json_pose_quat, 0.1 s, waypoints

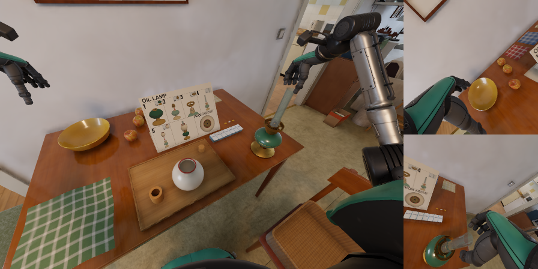R 521 -498 388, 0 -1 -100, 97 -24 0, 56, tips 15 12 124, 21 83 126, 4 83 126, -13 79 122, -28 85 110. L 655 381 401, 0 0 -100, -100 -9 0, 96, tips 15 12 123, 21 -106 124, 4 -106 125, -13 -107 122, -28 -104 102. Base. Head -15 41. Camera 106 -22 628, 69 -20 -70, -26 -97 1
{"right": {"position": [0.521, -0.498, 0.388], "rotation": [0.002, 0.789, 0.615, -0.002], "gripper": 0.056, "thumb": [0.015, 0.012, 0.124], "index": [0.021, 0.083, 0.126], "middle": [0.004, 0.083, 0.126], "ring": [-0.013, 0.079, 0.122], "little": [-0.028, 0.085, 0.110]}, "left": {"position": [0.655, 0.381, 0.401], "rotation": [0.002, 0.737, -0.676, 0.000], "gripper": 0.096, "thumb": [0.015, 0.012, 0.123], "index": [0.021, -0.106, 0.124], "middle": [0.004, -0.106, 0.125], "ring": [-0.013, -0.107, 0.122], "little": [-0.028, -0.104, 0.102]}, "base": [0.000, 0.000, 0.000], "head": [-0.263, 0.715]}

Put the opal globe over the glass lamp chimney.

{"right": {"position": [0.510, -0.443, 0.396], "rotation": [0.003, 0.758, 0.652, -0.002], "gripper": 0.092, "thumb": [0.015, -0.007, 0.124], "index": [0.021, 0.101, 0.126], "middle": [0.004, 0.100, 0.126], "ring": [-0.013, 0.101, 0.122], "little": [-0.027, 0.099, 0.105]}, "left": {"position": [0.655, 0.381, 0.400]}, "head": [-0.267, 0.712]}
